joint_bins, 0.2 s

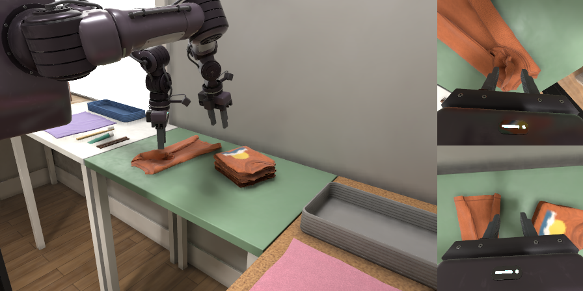R joints 101 14 -117 65 -61 6 142, 659 -99 129, 29 0 -96, 4 -100 1, 42. L joints 100 8 -117 87 -65 11 121, 477 6 78, 0 0 -100, -74 -67 0, 46. Torso joints 734. Base. Camera -192 -777 482, 72 58 -38, 63 -78 2

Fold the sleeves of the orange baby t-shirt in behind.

120 121 129 121 136 116 137 96 132 131 127 139 130 127 110 113 128 128 128 128
